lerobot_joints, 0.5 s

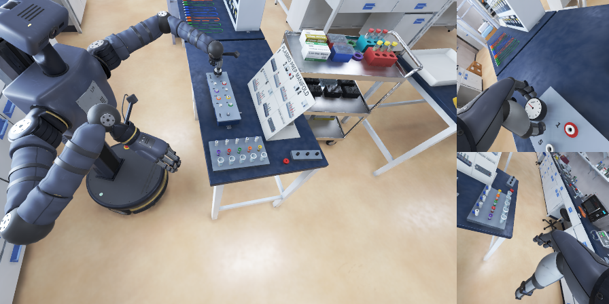R joints 104 53 -71 119 79 -97 63, 484 -200 1034, 0 0 -100, 100 0 0, 96, tips 15 -12 123, 21 106 124, 4 106 125, -13 107 122, -28 104 102. L joints 105 59 -104 86 67 -110 122, 537 480 889, 0 0 -100, 17 -98 0, 55, tips 15 -11 124, 24 -82 125, 6 -82 126, -10 -41 66, -22 -39 59. Torso joints 545. Base. Camera 716 -493 1663, -2 51 -86, 98 19 9
{"right_j1.pos": 104.5, "right_j2.pos": 53.5, "right_j3.pos": -70.5, "right_j4.pos": 118.9, "right_j5.pos": 78.9, "right_j6.pos": -97.3, "right_j7.pos": 62.5, "right_grip.pos": 100, "right_thumb_x.pos": 14.9, "right_thumb_y.pos": -12.0, "right_thumb_z.pos": 123.1, "right_index_x.pos": 21.1, "right_index_y.pos": 105.6, "right_index_z.pos": 124.2, "right_middle_x.pos": 3.9, "right_middle_y.pos": 106.3, "right_middle_z.pos": 125.3, "right_ring_x.pos": -12.6, "right_ring_y.pos": 106.7, "right_ring_z.pos": 121.6, "right_little_x.pos": -28.2, "right_little_y.pos": 104.3, "right_little_z.pos": 102.2, "left_j1.pos": 104.5, "left_j2.pos": 58.6, "left_j3.pos": -104.2, "left_j4.pos": 86.4, "left_j5.pos": 66.6, "left_j6.pos": -110.0, "left_j7.pos": 121.7, "left_grip.pos": 58, "left_thumb_x.pos": 15.3, "left_thumb_y.pos": -11.3, "left_thumb_z.pos": 124.4, "left_index_x.pos": 24.2, "left_index_y.pos": -81.8, "left_index_z.pos": 125.4, "left_middle_x.pos": 6.5, "left_middle_y.pos": -81.6, "left_middle_z.pos": 125.5, "left_ring_x.pos": -9.8, "left_ring_y.pos": -40.6, "left_ring_z.pos": 66.1, "left_little_x.pos": -21.7, "left_little_y.pos": -39.1, "left_little_z.pos": 59.3, "t1.pos": 545.4, "forward.pos": 0.0, "left.pos": 0.0, "turn_left.pos": 0.0}

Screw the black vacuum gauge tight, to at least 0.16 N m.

{"right_j1.pos": 104.5, "right_j2.pos": 53.5, "right_j3.pos": -70.6, "right_j4.pos": 118.9, "right_j5.pos": 78.9, "right_j6.pos": -97.3, "right_j7.pos": 62.5, "right_grip.pos": 100, "right_thumb_x.pos": 14.9, "right_thumb_y.pos": -12.0, "right_thumb_z.pos": 123.1, "right_index_x.pos": 21.1, "right_index_y.pos": 105.6, "right_index_z.pos": 124.2, "right_middle_x.pos": 3.9, "right_middle_y.pos": 106.3, "right_middle_z.pos": 125.3, "right_ring_x.pos": -12.6, "right_ring_y.pos": 106.7, "right_ring_z.pos": 121.6, "right_little_x.pos": -28.2, "right_little_y.pos": 104.3, "right_little_z.pos": 102.2, "left_j1.pos": 104.3, "left_j2.pos": 58.5, "left_j3.pos": -104.2, "left_j4.pos": 86.3, "left_j5.pos": 66.6, "left_j6.pos": -109.8, "left_j7.pos": 121.7, "left_grip.pos": 30, "left_thumb_x.pos": 15.4, "left_thumb_y.pos": -26.6, "left_thumb_z.pos": 122.6, "left_index_x.pos": 23.7, "left_index_y.pos": -71.4, "left_index_z.pos": 124.6, "left_middle_x.pos": 6.5, "left_middle_y.pos": -70.5, "left_middle_z.pos": 123.9, "left_ring_x.pos": -9.8, "left_ring_y.pos": -40.6, "left_ring_z.pos": 65.1, "left_little_x.pos": -21.4, "left_little_y.pos": -39.1, "left_little_z.pos": 58.9, "t1.pos": 545.4, "forward.pos": 0.0, "left.pos": 0.0, "turn_left.pos": 0.0}
